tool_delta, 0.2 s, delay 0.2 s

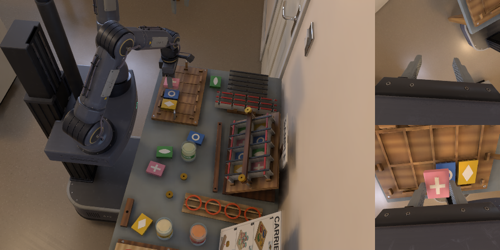R -53 1157 997, 3 100 -7, -16 -6 -98, 48. L -18 1022 1314, 0 100 0, -72 0 -69, 65. Base. Camera 1245, 1 83 55, 100 -1 0

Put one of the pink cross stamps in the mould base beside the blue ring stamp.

R504469525499501500490 L500500500500500500500 B500500500
